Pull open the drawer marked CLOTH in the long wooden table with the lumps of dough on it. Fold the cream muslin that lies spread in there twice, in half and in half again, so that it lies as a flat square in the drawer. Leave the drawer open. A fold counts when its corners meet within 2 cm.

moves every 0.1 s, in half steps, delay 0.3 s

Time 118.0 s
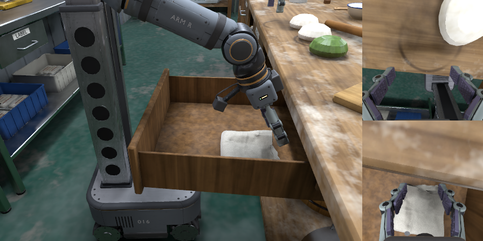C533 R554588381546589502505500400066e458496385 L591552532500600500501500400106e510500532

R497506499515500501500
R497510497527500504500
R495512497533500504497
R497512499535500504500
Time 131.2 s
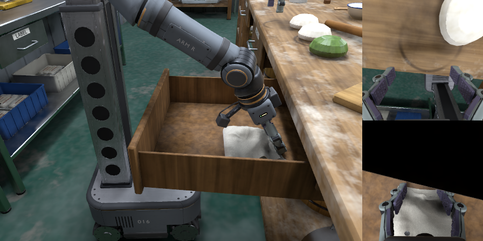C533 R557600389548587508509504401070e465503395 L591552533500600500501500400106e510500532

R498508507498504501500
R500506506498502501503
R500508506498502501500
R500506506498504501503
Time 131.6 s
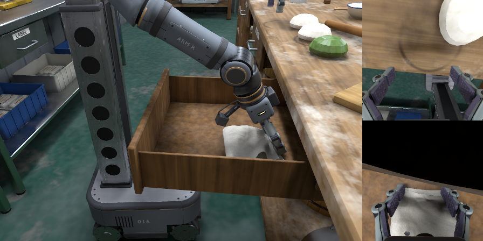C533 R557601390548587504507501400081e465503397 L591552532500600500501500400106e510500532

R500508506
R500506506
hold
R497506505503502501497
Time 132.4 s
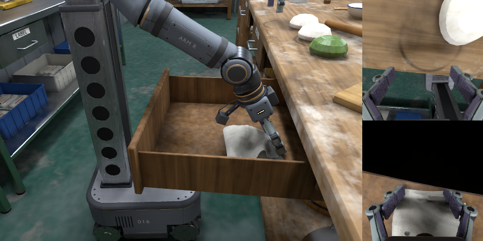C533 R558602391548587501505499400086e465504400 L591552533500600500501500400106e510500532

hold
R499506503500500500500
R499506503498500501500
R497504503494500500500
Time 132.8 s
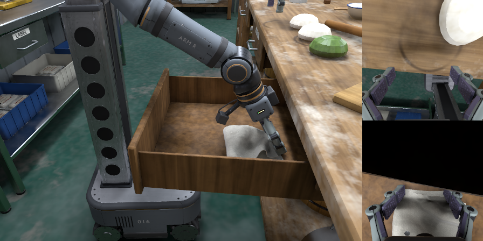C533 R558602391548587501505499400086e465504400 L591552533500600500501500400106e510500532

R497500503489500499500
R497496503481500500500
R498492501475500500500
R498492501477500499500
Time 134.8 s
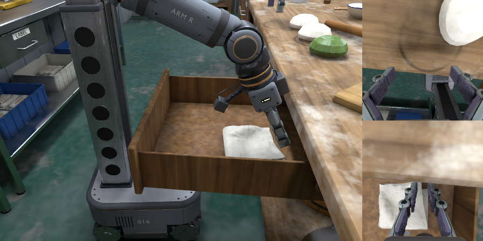C533 R554585373545589498494501400022e458492380 L591552532500600500501500400106e510500532

R511546513509484489503
R512550513508484491503
R511548509504490494500
R508542506
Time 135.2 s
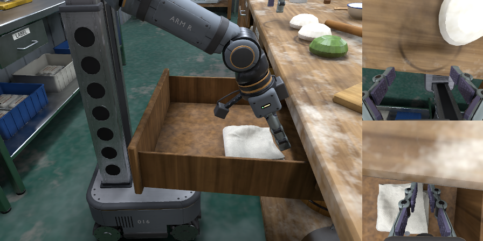C533 R555591374549587505501505400025e461495383 L591552532500600500501500400106e510500532

R503534503
R500524500
R498514501
hold
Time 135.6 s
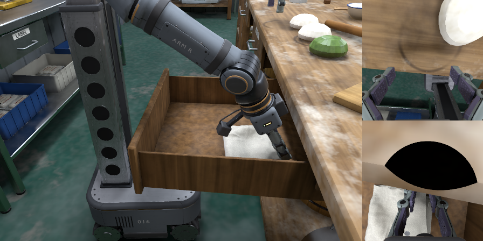C533 R557599375550586508505506400025e466499387 L591552532500600500501500400106e510500532

R498506501500500500475
hold
hold
hold
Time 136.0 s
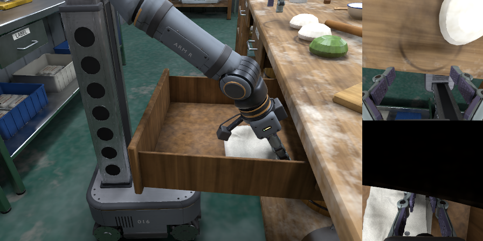C533 R557600375551586507505506400023e467499388 L591552533500600500501500400106e510500532

hold
hold
hold
hold
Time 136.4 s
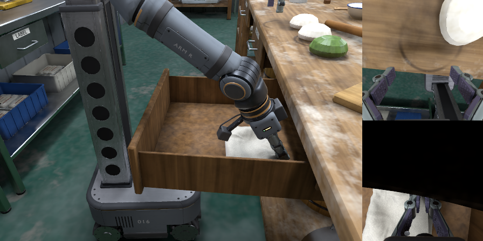C533 R557600375551586508505506400007e468500388 L591552533500600500501500400106e510500532

R492490496499504504500
R486478494501508508500
R479470492502512512500
R471472495500516515500
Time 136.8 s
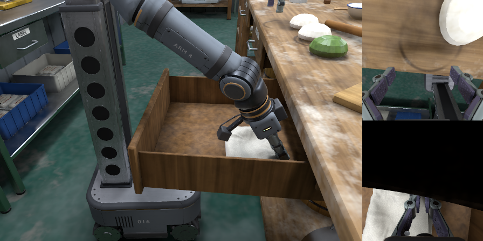C533 R556599375549587507503506400006e467499388 L591552532500600500501500400106e510500532

R463480495499518515500
R459490496499518517500
R469502495498514513500
R482512497499508509500
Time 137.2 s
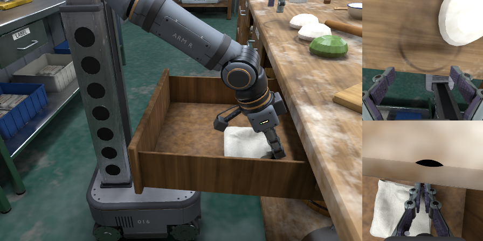C533 R552595374543590503494506400006e463497385 L591552532500600500501500400106e510501532

R497518499
R506518500
R509510501
hold
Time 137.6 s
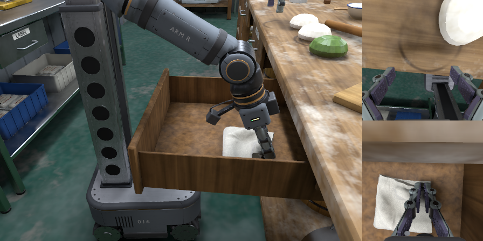C533 R549597373537593500488505401006e462497385 L591552532500600500501500400106e510500532

R500498500
hold
hold
R498498501500500500513
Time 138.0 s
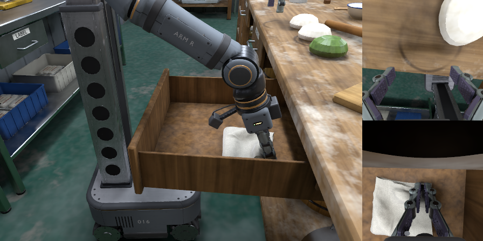C533 R550599373537593500488505401006e464498386 L591552532500600500501500400106e510500532

hold
hold
hold
R498496501500500500495
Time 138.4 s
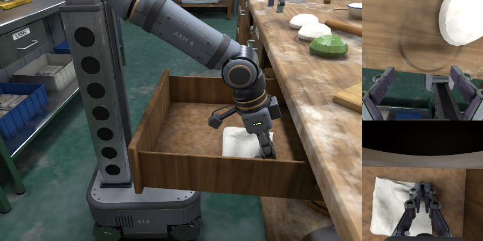C533 R550599373537593500488505401011e464498386 L591552532500600500501500400106e510500532

R494482502
R488462502500500500503
R482452504498494501500
R481458506497486503512
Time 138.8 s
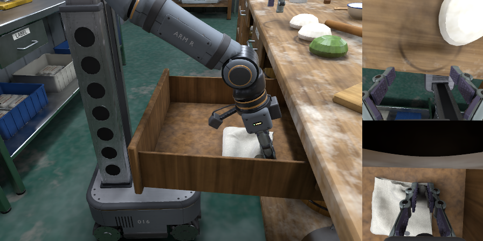C533 R549597373537593500488505401013e463498386 L591552532500600500501500400106e510500532

R485474507496474506500
R489486506494466506509
R494492506492460507500
R494492506492458507503
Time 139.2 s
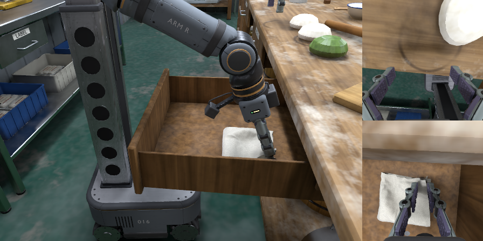C533 R547591373536593501495503400025e459493381 L591552532500600500501500400106e510500532

R493492504492458509500
R491492505492458509504
R491494505492458509500
R492494507492458507503
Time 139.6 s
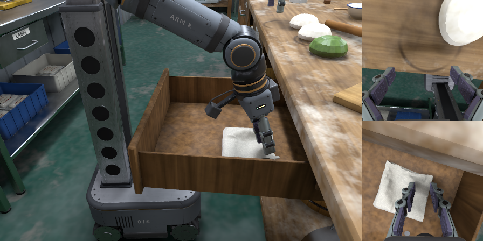C533 R546590374530595505520499402032e460492380 L591552532500600500501500400106e510500532

R494494506492458507500
R494494506492458507504
R494494506492458509500
R491494505490458509504
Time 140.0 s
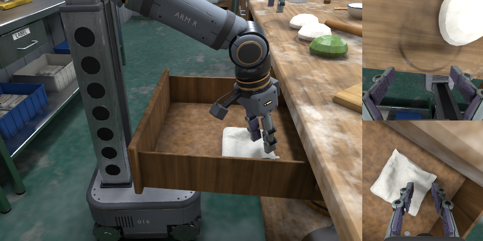C533 R544589375524597508545496411038e461492379 L591552532500600500501500400106e510500532

R491494505490458509500
R491494505492458507503
R492494507492458507500
R492494507492458507504
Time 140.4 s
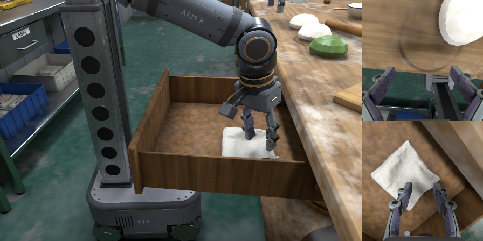C533 R543588376517598508567495426046e463493379 L591552532500600500501500400106e510500532

R492494507492458507500
R491494505492460509503
R491494505490460509500
R493494504490458509504
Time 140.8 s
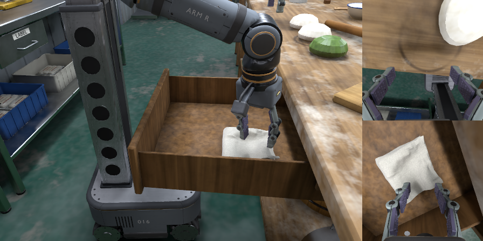C533 R542588377510599506586495449054e464494380 L591552532500600500501500400106e510500532

R493494504492458507500
R493494504492460507500
R493494504494468506500
R495496504496476506500
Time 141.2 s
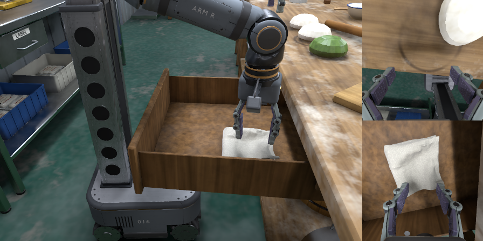C533 R541587377504600503595497469059e465496382 L591552532500600500501500400106e510500532

R497496503497484503500
hold
hold
hold
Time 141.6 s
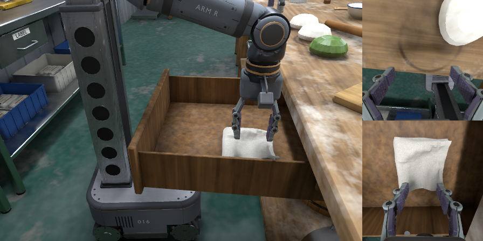C533 R540587378500600500599500486059e466496383 L591552532500600500501500400106e510500532

R503504524500504500508
R509512548500506500522
R517522579500508500500
R520530596500508500528
